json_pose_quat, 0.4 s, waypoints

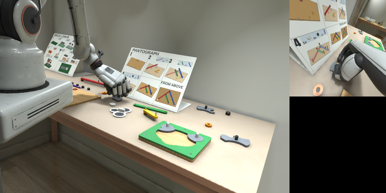R 594 -145 13, 31 -11 -94, -18 -98 6, 6, tips 25 47 154, 25 87 155, 9 62 103, -14 57 92, -30 56 83. Base. Camera -452 -454 369, 94 15 -30, 19 -98 9
{"arm": {"position": [0.594, -0.145, 0.013], "rotation": [0.043, 0.982, -0.083, 0.163], "gripper": 0.006, "thumb": [0.025, 0.047, 0.154], "index": [0.025, 0.087, 0.155], "middle": [0.009, 0.062, 0.103], "ring": [-0.014, 0.057, 0.092], "little": [-0.030, 0.056, 0.083]}, "base": [0.000, 0.000, 0.000]}

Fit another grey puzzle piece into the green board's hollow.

{"arm": {"position": [0.595, -0.145, 0.011], "rotation": [0.042, 0.982, -0.079, 0.164], "thumb": [0.025, 0.047, 0.155], "index": [0.025, 0.086, 0.156], "middle": [0.009, 0.062, 0.106], "ring": [-0.014, 0.057, 0.094], "little": [-0.030, 0.056, 0.084]}, "base": [-0.001, 0.000, 0.000]}
